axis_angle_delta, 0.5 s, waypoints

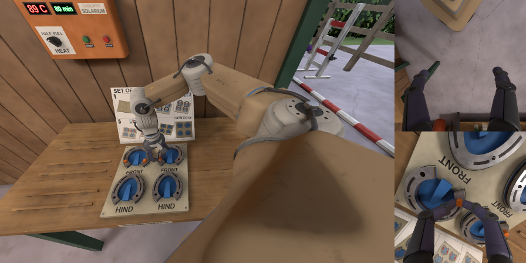R 427 -292 60, 1 0 -100, 28 96 0, 9, tips 0 -15 145, 0 10 145. L 307 314 97, 0 0 -100, -63 77 0, 126, tips 0 74 147, 0 -73 147. Base. Head -56 44. Camera 65 -68 611, 40 -60 -70, -83 -56 0

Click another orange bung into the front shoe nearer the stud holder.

right position: 0.0 0.0 -0.4; gripper: 0.0; thumb: 0.0 1.0 -0.4; index: 0.0 -1.4 -0.6
left position: 0.0 0.0 0.0; rotation: 0.08 -0.20 -0.98 0.5; thumb: 0.0 0.0 0.0; index: 0.0 0.0 0.1
base: 0.0 0.0 0.0
head: -0.5 -0.2
